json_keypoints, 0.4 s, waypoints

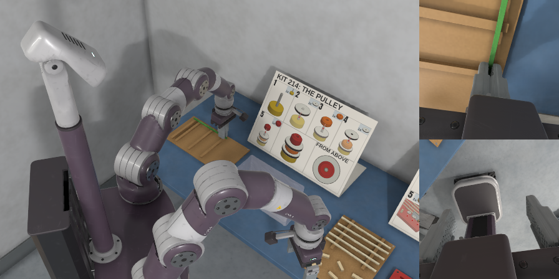R 428 -168 233, 0 0 -100, 0 -100 0, 94. L 411 557 28, -1 0 -100, 82 57 -1, 5. Base. Camera 60 -737 1319, 16 69 -70, 97 -23 0
{"right": {"points": [427.7, -167.9, 353.1, 427.5, -111.1, 233.0, 427.5, -225.1, 233.2]}, "left": {"points": [412.7, 557.5, 148.4, 421.3, 564.1, 28.2, 401.1, 550.2, 28.5]}, "base": [0.0, 0.0, 0.000]}

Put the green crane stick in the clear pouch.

{"right": {"points": [427.7, -168.0, 353.1, 427.6, -111.2, 233.0, 427.6, -225.2, 233.2]}, "left": {"points": [416.9, 544.8, 178.7, 423.7, 550.2, 58.6, 407.3, 538.9, 58.8]}, "base": [0.0, -0.1, 0.000]}
